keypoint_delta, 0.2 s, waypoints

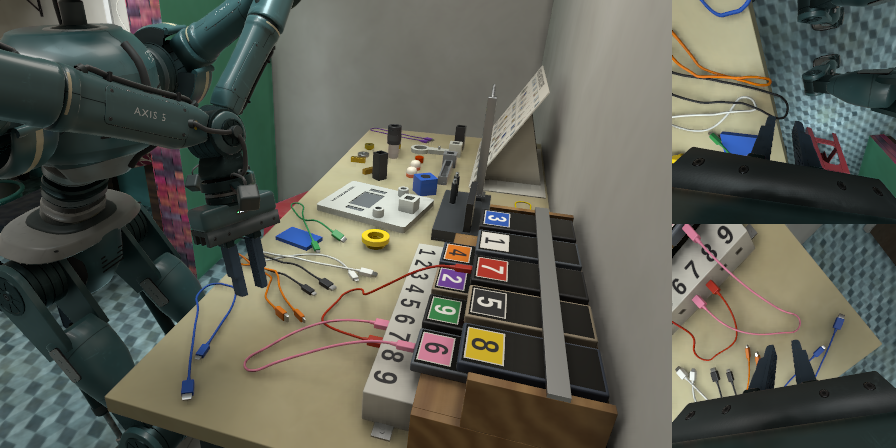R -117 386 583, 18 96 -20, -73 0 -68, 22. L -193 443 887, 9 99 10, -76 0 65, 24. Base. Camera 503, 0 45 89, 100 -1 0

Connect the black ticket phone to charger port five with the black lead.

R501506514499499496506499502 L513486503509500504503500498 B500500500
